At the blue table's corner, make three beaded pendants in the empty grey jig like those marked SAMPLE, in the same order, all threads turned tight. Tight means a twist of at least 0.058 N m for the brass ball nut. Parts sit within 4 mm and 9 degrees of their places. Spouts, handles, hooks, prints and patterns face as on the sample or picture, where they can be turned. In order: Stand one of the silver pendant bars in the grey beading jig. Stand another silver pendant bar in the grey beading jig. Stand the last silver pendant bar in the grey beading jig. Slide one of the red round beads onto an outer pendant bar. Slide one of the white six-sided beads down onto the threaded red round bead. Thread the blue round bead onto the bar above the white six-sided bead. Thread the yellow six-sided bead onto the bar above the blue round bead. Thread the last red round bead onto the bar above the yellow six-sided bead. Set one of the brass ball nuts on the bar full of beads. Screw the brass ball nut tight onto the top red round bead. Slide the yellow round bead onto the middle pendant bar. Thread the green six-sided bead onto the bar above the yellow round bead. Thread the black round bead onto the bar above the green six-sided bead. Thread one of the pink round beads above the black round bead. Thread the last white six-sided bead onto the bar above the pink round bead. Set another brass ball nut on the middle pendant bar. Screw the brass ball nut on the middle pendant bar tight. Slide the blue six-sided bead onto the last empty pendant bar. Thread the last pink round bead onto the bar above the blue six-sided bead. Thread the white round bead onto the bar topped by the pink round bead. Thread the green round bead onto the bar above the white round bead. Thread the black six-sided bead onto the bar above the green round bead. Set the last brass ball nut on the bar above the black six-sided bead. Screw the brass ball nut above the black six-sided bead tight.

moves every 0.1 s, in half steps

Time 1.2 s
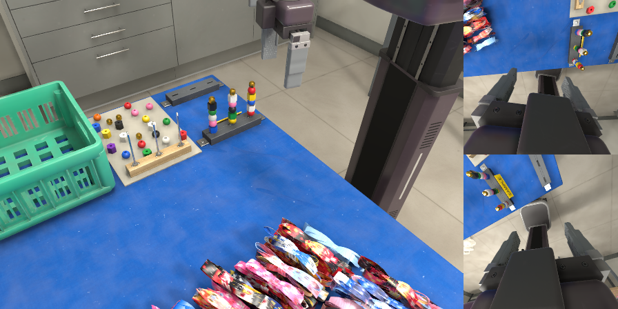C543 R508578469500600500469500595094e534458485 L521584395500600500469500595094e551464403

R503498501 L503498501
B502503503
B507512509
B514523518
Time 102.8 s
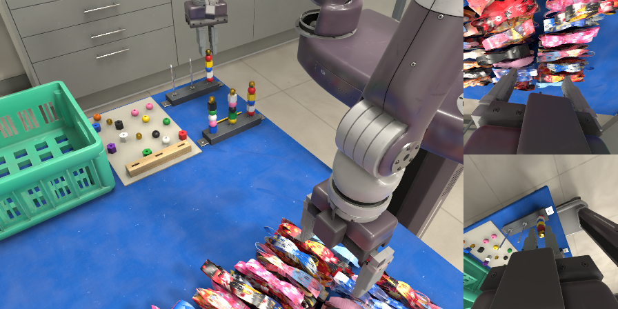C543 R484614471500600500589500545020e513495457 L536618319500600500444500583094e562497335

R502498500500392500500
R502498500500392500500
R502498500500392500500
R502498500500390500500
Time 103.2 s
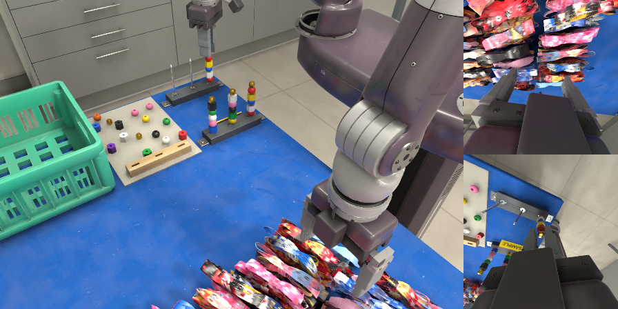C543 R484614471499600500527500596020e513495457 L536618319500600500444500583094e562497335

R502498500500390500500
R502498500500392500500
R502498500500392500500
R502498500500392500500
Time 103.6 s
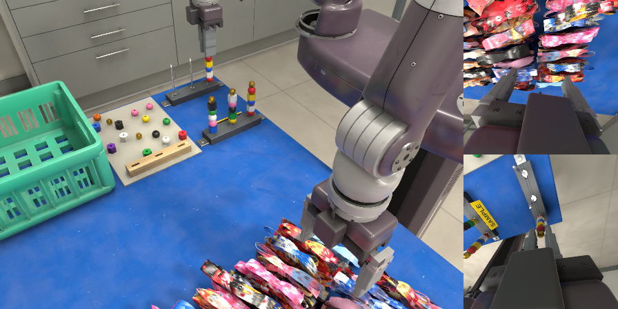C543 R483614471500600500447500585020e513495457 L536618319500600500444500583094e562497335

R504498500500392500500
R504498500500390502500
R502498500500392502500
R502498500500392500500
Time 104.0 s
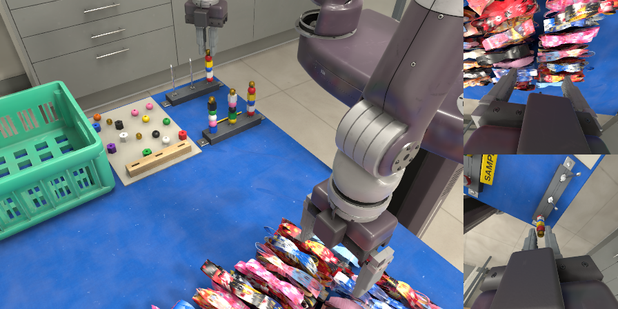C543 R484614471499600500402499517020e513495457 L536618319500600500444500583094e562497335

R502498500500392500500
R502498500500392500500
R502498500500398500500
R502498500500428500500
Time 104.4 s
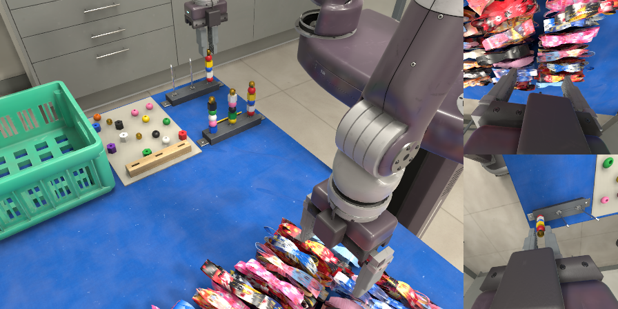C543 R484614471500600500417500444020e513495457 L536618319500600500444500583094e562497335

R502498500500464502500
R502498500500486502500
hold
hold
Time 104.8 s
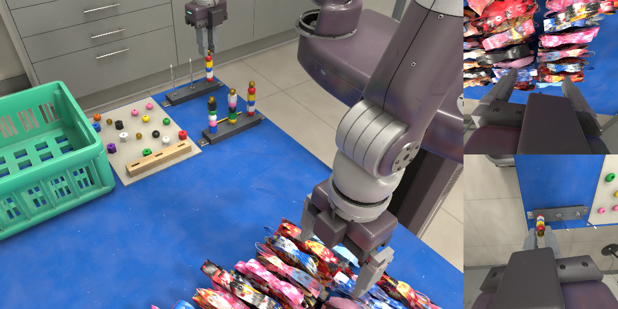C543 R484614471499600500424499435020e513495457 L536618319500600500444500583094e562497335

R502500500500502500490
hold
R502498500
hold
